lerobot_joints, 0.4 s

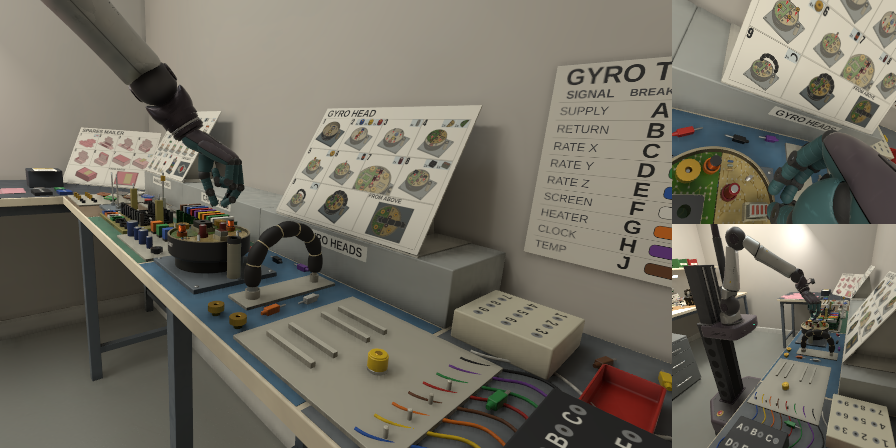R joints 2 20 24 104 -54 46 86, 550 83 953, -1 0 -100, 86 -52 -1, 5, tips 15 37 125, 23 56 125, 6 56 125, -10 41 66, -22 39 59. Torso joints 603. Base. Camera 165 -587 1081, 72 66 -21, 68 -73 7
{"j1.pos": 1.6, "j2.pos": 19.9, "j3.pos": 24.1, "j4.pos": 104.1, "j5.pos": -54.1, "j6.pos": 45.7, "j7.pos": 85.9, "grip.pos": 5, "thumb_x.pos": 15.2, "thumb_y.pos": 36.8, "thumb_z.pos": 124.7, "index_x.pos": 23.3, "index_y.pos": 56.4, "index_z.pos": 125.4, "middle_x.pos": 6.4, "middle_y.pos": 56.5, "middle_z.pos": 125.2, "ring_x.pos": -9.8, "ring_y.pos": 40.5, "ring_z.pos": 66.4, "little_x.pos": -21.6, "little_y.pos": 39.5, "little_z.pos": 59.0, "t1.pos": 602.9, "forward.pos": 0.0, "left.pos": 0.0, "turn_left.pos": 0.0}

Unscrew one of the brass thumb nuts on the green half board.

{"j1.pos": -15.1, "j2.pos": 40.9, "j3.pos": 18.2, "j4.pos": 72.7, "j5.pos": -44.7, "j6.pos": 88.9, "j7.pos": 125.7, "grip.pos": 5, "thumb_x.pos": 15.3, "thumb_y.pos": 36.6, "thumb_z.pos": 124.2, "index_x.pos": 23.3, "index_y.pos": 56.2, "index_z.pos": 125.0, "middle_x.pos": 6.4, "middle_y.pos": 56.1, "middle_z.pos": 125.3, "ring_x.pos": -9.9, "ring_y.pos": 40.6, "ring_z.pos": 65.9, "little_x.pos": -21.3, "little_y.pos": 39.6, "little_z.pos": 58.5, "t1.pos": 602.3, "forward.pos": 0.0, "left.pos": 0.1, "turn_left.pos": 0.0}
